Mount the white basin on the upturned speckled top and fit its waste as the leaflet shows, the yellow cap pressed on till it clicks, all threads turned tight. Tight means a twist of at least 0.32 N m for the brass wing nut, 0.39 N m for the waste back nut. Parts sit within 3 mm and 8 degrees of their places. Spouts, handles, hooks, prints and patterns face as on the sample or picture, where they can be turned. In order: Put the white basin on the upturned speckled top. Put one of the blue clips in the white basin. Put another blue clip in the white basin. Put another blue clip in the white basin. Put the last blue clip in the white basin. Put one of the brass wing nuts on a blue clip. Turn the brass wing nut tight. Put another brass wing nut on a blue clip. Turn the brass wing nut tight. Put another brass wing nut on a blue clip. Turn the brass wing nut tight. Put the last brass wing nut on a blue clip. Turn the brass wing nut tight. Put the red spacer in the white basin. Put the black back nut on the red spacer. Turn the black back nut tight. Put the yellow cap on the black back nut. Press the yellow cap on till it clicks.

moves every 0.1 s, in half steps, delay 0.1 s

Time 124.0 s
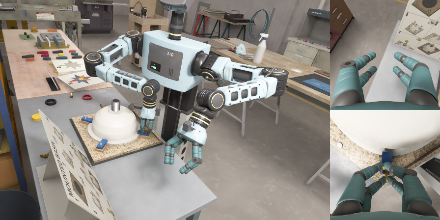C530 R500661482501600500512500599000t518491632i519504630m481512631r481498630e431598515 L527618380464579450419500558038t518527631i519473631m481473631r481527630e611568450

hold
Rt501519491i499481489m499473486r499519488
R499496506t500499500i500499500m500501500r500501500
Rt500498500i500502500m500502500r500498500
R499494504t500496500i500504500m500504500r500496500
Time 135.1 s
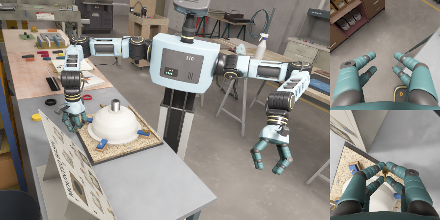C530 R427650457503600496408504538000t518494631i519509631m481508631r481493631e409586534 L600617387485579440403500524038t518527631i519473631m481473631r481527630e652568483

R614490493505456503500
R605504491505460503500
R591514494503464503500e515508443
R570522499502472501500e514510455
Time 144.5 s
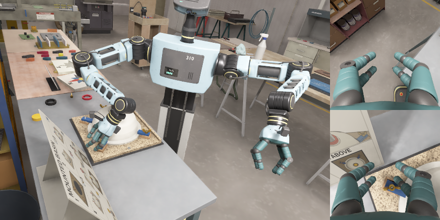C530 R446658445444582490482500598044t518470631i519530631m481529631r481471631e422596503 L600618387485579440403500524038t518527631i519473631m481473631r481527630e652568483

R520498514m500503500
R540498519
R559500512
R563500495m500499499
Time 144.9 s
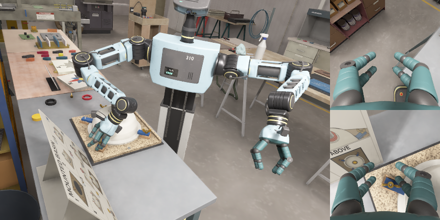C530 R448658447444582490481500598044t518470631i519530631m481532632r481471631e423596502 L600617387485579440403500524038t518527631i519473631m481473631r481527630e652568483

R553500471
R536502452m500497499
R506502447m500496500
R480500451m500495500
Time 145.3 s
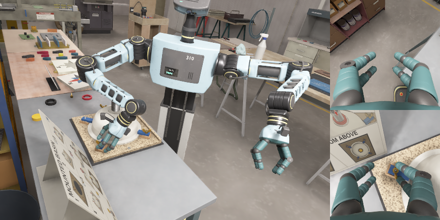C530 R457659443444582490482500598044t518470631i519530631m481534631r481471631e429598496 L600618387485579440403500524038t518527631i519473631m481473631r481527630e652568483

R472488468499500494500m500494500
R478474485501500487500m500494499
R484468504504500474500
R488466519506500464500m500499500
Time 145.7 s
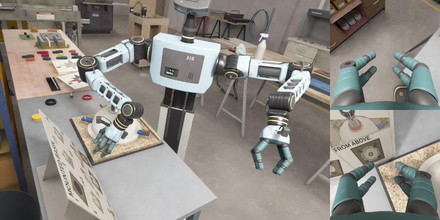C530 R454657437446583490482500598044t518470631i519530631m481529631r481471631e430597494 L600618387485579440403500524038t518527631i519473631m481473631r481527630e652568483

R490474544506500457500m500501500
R492486562507500453500
R492498570509500453500
R491508566511500452500
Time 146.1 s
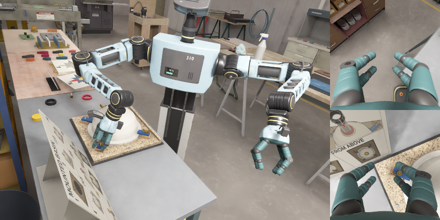C530 R453653442465593493482501598044t518470631i519530631m481529631r481471631e422594503 L600618387485579440403500524038t518527631i519473631m481473631r481527630e652568483

R493520547511500452500
R492530525509498454500
R494534510508484465500
R497532503503466481500e495498512
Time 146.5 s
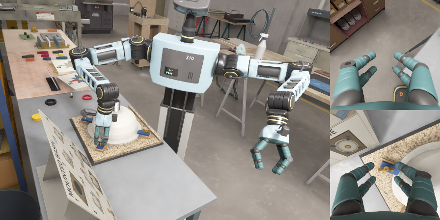C530 R453656450491600498481500598044t518470631i519530631m481529631r481471631e415594515 L600617387485579440403500524038t518527631i519473631m481473631r481527630e652568483

R499522502502438493500e499498502
R500512502500414498500e500496498
R501504504500398500500
R501500504500392500500
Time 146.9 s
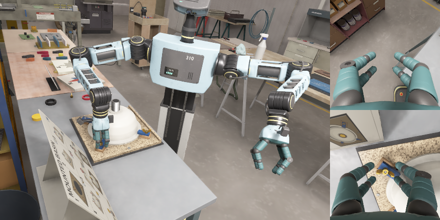C530 R452660450500600500454500589044t518470631i519530631m481529631r481471631e415594516 L600618387485579440403500524038t518527631i519473631m481473631r481527630e652568483

R499500502500390500500
R499500502500390500500
R500500502500388500500
R500498502500394500500
